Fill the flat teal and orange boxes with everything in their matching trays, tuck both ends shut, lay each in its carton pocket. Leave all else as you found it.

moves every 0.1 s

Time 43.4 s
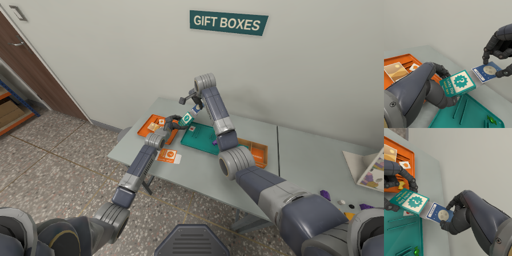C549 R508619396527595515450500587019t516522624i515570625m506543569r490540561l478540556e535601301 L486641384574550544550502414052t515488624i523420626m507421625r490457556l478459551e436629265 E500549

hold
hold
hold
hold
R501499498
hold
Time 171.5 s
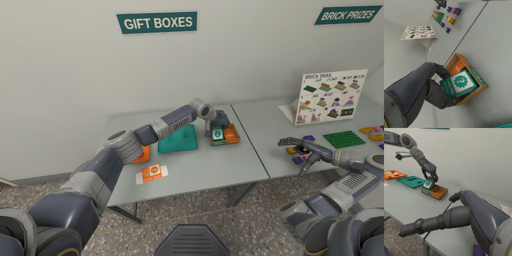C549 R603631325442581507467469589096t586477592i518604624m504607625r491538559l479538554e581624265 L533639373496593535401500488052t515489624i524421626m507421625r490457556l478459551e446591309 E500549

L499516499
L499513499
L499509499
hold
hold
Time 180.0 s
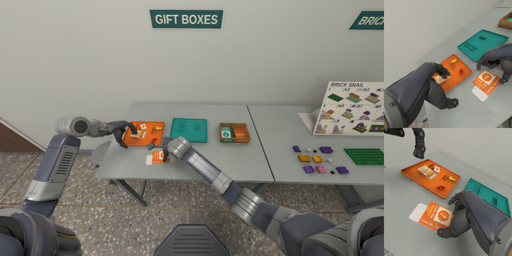C549 R464653343466594494484501599050t515503624i515591625m506543574r490540566l479539560e547626275 L427628346520598496481500402066t516494624i524413626m507413625r490460566l479460559e395611254 E500549

L502499499
hold
hold
R502505497
R503510496
R502511497
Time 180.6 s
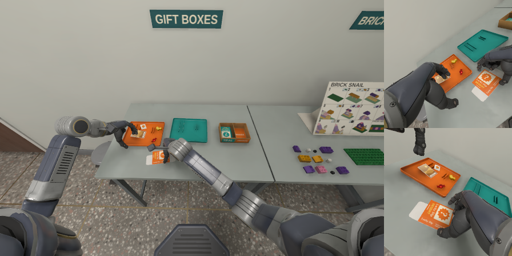C549 R464656342466594494484501599050t515503624i515591625m506543574r490540566l479539560e548627273 L427628346520598496481500402066t516494624i524413626m507413625r490460566l479460559e395611254 E500549

R501508499
R501505499
hold
hold
Rt500505500i500496500
Rt500513500i500488500
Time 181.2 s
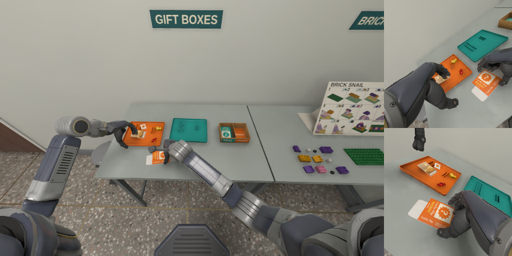C549 R464658343466594494484500599049t515503624i515591625m506543574r490540566l479539560e548627273 L427628346520598496481500402066t516494624i524413626m507413625r490460566l479460559e395611254 E500549

hold
Rt499512500i499488500
Rt499510500i500488500
Rt499502500i500497500
Rt500506499i501492499m500500497r500500498l500500498
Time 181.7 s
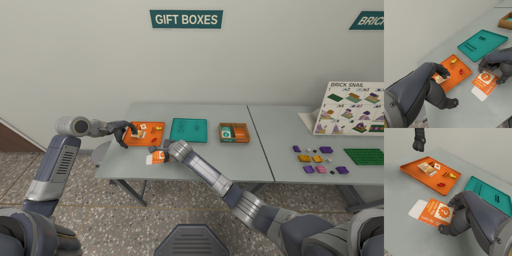C549 R464657343466594494484500599037t516511625i515582626m506543574r490540566l479539560e548627273 L427628346520598496481500402066t516494624i524413626m507413625r490460566l479460559e395611254 E500549

Rt500509499i501490499r500500497l500500497
Rm500500497
R501502497502500500500m500500497r500500497l501500497
R501501497504500500500m500500497r500500497
R501501497505500501500
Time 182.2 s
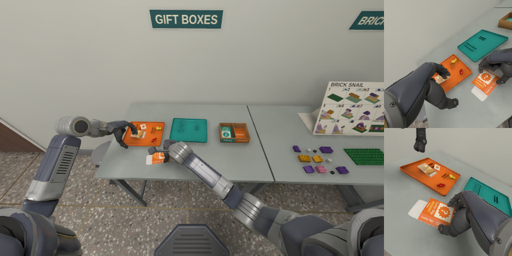C549 R464657343466594498484496599037t516511624i515582625m506544569r491540561l479539555e548628271 L427628346520598496481500402066t516494624i524413626m507413625r490460566l479460559e395611254 E500549

R501501497506500501500m500500497r500500497l500500498
R501501497506500501500
R501501498506500500500m500500497r500500497l500500498
R501501498506500500500
R501502498506500501500m500500497r499501498l500501498
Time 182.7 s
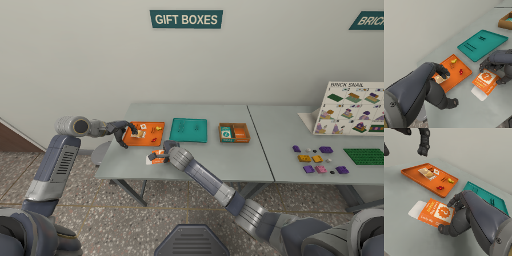C549 R464656342464593508484486598035t516512624i515580625m506544565r491540558l479539553e549630267 L427628346520598496481500402066t516494624i524413626m507413625r490460566l479460559e395611254 E500549

R501502498506501501500
R501502498505501501500
R501502498505500501500m500501499r500502499l500501499
R501502498506500501500
R501502498506500500500
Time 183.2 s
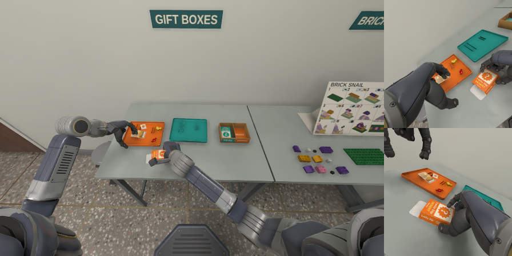C549 R464656342462591517485476596032t517514624i515579625m506545563r490542556l478541551e551631263 L427628346520598496481500402066t516494624i524413626m507413625r490460566l479460559e395611254 E500549

R501502498506500500500
R501502499
Rt498509499i501488498r500501499l500501500
hold
hold
Lt515512500i497499501m497485500r500502494l500502495
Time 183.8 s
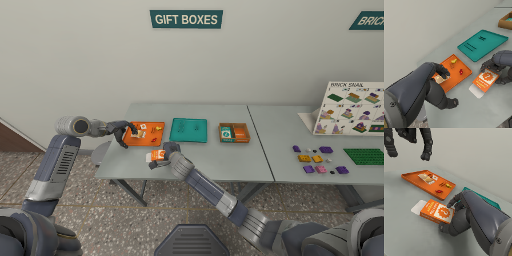C549 R464655342462590521485472595030t517516624i515577625m506545563r490543556l478542551e551632261 L427628346520598496481500402066t516494624i524413626m507413625r490460566l479460559e395611254 E500549

Lt514519498i497498501m497484500
Lt514524495i497497501m498485500r500502494
Lt513523490i499495500m499492499
Lt514518490i500494500m500496500
Lt514510492i500494500
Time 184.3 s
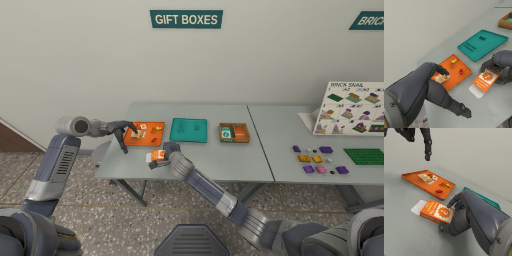C549 R464655342462590521485472595030t517516624i515577625m506545563r490543556l478542551e551632261 L427628346520598496481500402096t539525616i521406627m504394625r491463559l479462554e395611254 E500549

Lt513504494i500494499
Lt514501495i500492498
Lt512500496i500493498
Lt512500495
Lt514501492
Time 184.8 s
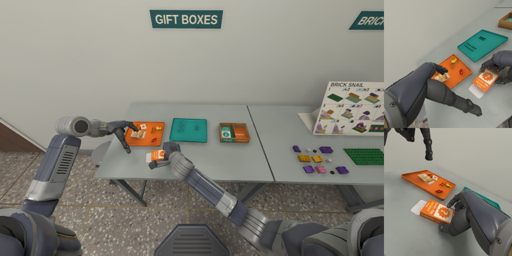C549 R464655342462590521485472595030t517516624i515577625m506545563r490543556l478542551e551632261 L427628346520598496481500402096t560525610i521395625m504394625r491463559l479462554e395611254 E500549

Lt515502491
R499500499 L499500498t514499491
R491488499501502500500 L487500492503499496500t512499492
R479475499501504500500 L474503485506498491500t510501492
R462472498500505500500 L463511479508498489500t509499493
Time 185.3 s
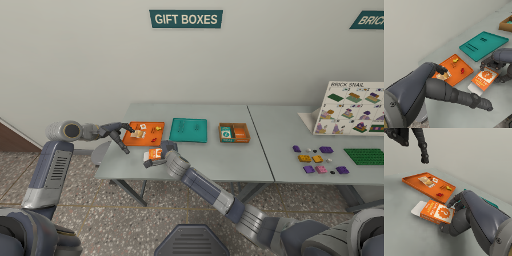C549 R460650342463590522488472595030t515516624i515577625m506545563r490543556l478542551e548630265 L422629343527596501482505402096t581523598i521395624m504394625r491463559l479462554e397614247 E500549

R448480497500506500500 L458521476508499489500
R442495497500506500500 L458529476508499489500
R445509497500506500500 L460533477507498490500e520511479
R462520498500505500500 L465537478507498491500e521511489
R480524499500504500500 L472539479508499491500e524514501
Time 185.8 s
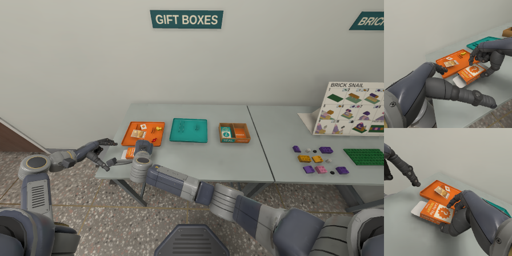C549 R433651341466591526498472596030t515516624i515577625m506545563r490543556l478542551e527619278 L401645332545588516489523403096t587523593i521395624m504394625r491463559l479462554e411623234 E500549

R494519499 L486537485506500493500e523514507
R500509499 L498530491504500495500e516508505
R502503499 L503516496502500498500
R502503499 L501505498
R502503499500500500500
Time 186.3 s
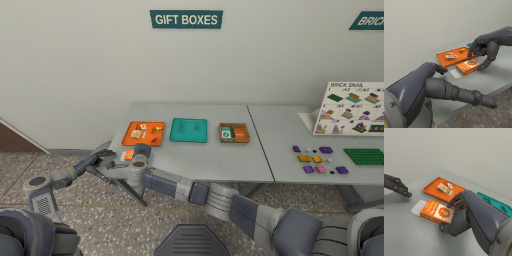C549 R431656341466590526500472596030t516516624i515577625m506545563r490543556l478542551e524618278 L397658328552582522491531405096t587523593i521395624m504394625r491463559l479462554e418627236 E500549

hold
hold
hold
R504500499500500506500 L505501499500499500500
R506498499500500512500 L509504499500498500500
R506496500500500513500 L509504499e514506503
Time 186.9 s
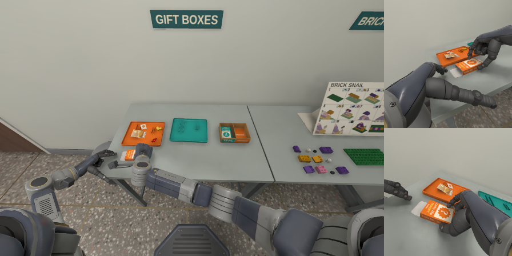C549 R432655341458587526502473596030t515516624i515577625m506545563r490543556l478542551e528621277 L399659327552582523493531405096t587523593i521395624m504394625r491463559l479462554e421628236 E500549

R505495500500500511500 L507502499e511505505
R503497499500500507500t501509499i501490499 L508502499e510504504
L510502499e511503503
R501499499501500500500 L511500500e511503502
R501500499501500498500 L510498500i501499500e510503502
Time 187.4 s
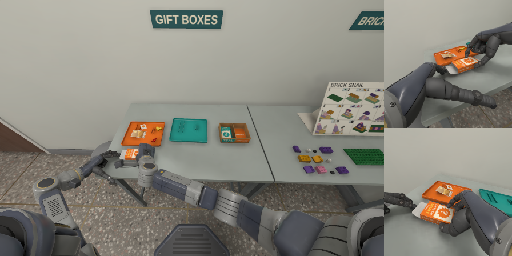C549 R432654341449582526505473596030t516516624i516577625m506545563r490543556l478542551e531623275 L403660327552582523493531405096t587523593i520394624m504394625r491463559l479462554e427631238 E500549

R500501499500500496500 L509498499
R498501499500500494500 L507498499
R497501499500500492500 L506499499
R498502499500500491500 L505500499
R498502499500500492500 L504500499
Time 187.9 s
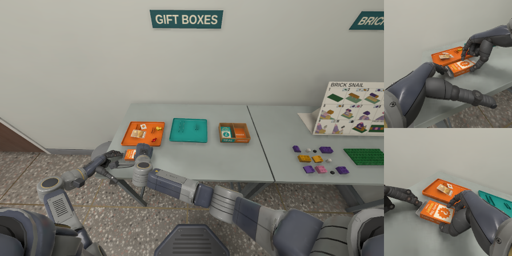C549 R431655341460588526502472596030t516516624i516577625m506545563r490543556l478542551e527620277 L406660327552582523493531405096t587523593i521394624m504394625r491463559l479462554e430632238 E500549

R499502499500500493500 L504499499
R500502499500500495500 L505496499
L506494499i499501500
L507496500
L507498500
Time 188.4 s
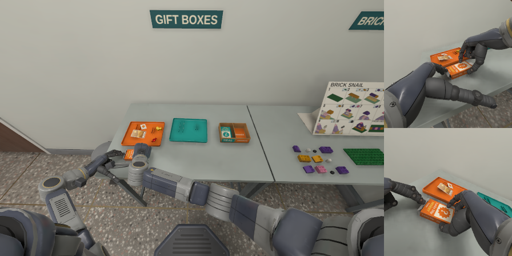C549 R431656341466590526500472596029t516517624i516577625m506545563r490543556l478542551e524618278 L409658328552582523493531405096t587523593i521395624m504394625r491463559l479462554e432632238 E500549

L507500500
L507501499i500501501e509502503
L505501499
L502501500500500501500i501503502
L498499499500499504500i501504502
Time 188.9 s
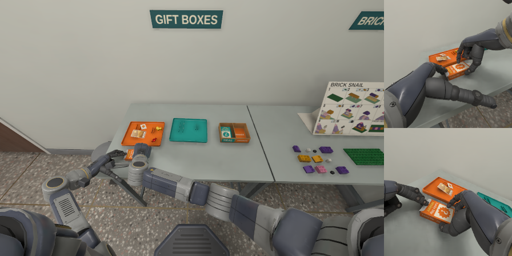C549 R431655341466590526500472596029t516517624i516577625m506545563r490543556l478542551e524618278 L411659328551583523493531405096t587523593i521395624m504394625r491463559l479462554e435633239 E500549

L495497499500498507500i501505502
L491496499501497509500i501503501
L488496499501497509500i500501500
L487497498499497508500i499496499
L488498499499498507500
